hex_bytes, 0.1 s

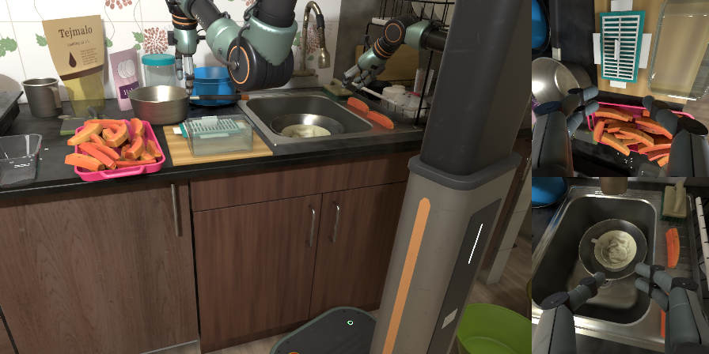R 278 284 1209, -34 75 57, 86 0 51, 40, tips 0 -29 145, 12 28 146, -12 28 146. L -200 247 1015, -8 96 26, 31 27 -91, 60, tips 0 39 145, 12 -38 147, -12 -38 147. Base. Camera 1238, 1 46 89, 100 -3 0

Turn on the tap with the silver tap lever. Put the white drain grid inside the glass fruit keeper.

800800800800800800AEE8008008008008008008008008008037FD8018008008008628008008008008008008008008007FD78A7FE
